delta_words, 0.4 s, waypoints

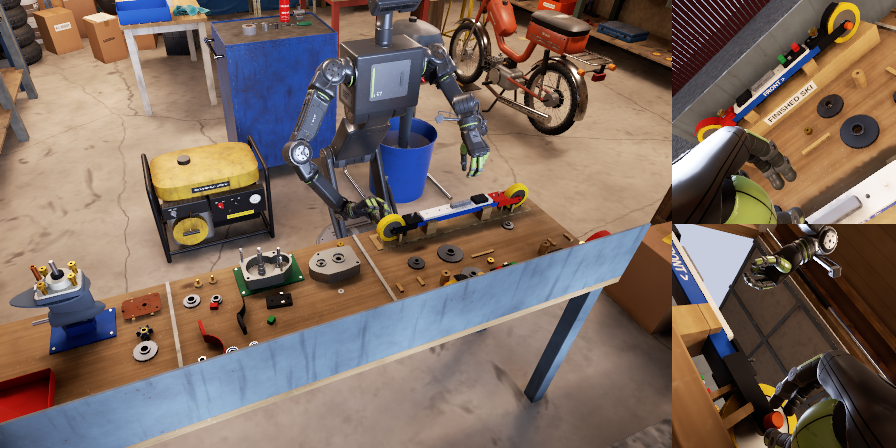R 184 1032 1281, 40 0 -92, 45 -87 20, 18, tips 15 30 124, 24 62 126, 6 64 125, -9 40 60, -21 40 54. L 458 862 1339, 2 100 0, -36 1 93, 24, tips 15 -27 125, 23 -66 126, 6 -66 125, -10 -40 66, -21 -39 60. Base. Camera 1089, 1 64 77, 100 -1 0

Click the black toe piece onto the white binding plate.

R left 25 up 22 away 59 open 38t500481500i499521500m500519500r499501505l500500503 L up 20 tipaway 0 open 1t500500500i500500500m500500500r500500500l500500499 B500500500
